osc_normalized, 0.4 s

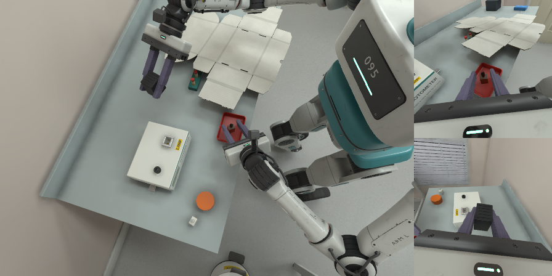R 656 -146 1010, 56 59 -59, 73 -69 0, 39. L 430 -48 852, 13 -80 -59, -99 -16 0, 42. Base. Camera 512 245 1586, 1 -34 -94, -98 17 -8

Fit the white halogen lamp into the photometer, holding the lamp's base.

[0.000, 0.000, 0.000, 0.000, 0.000, 0.000, 1.00, 0.090, 0.322, 0.331, 0.000, -0.004, 0.065, 0.35, 0.000, 0.000, 0.000]
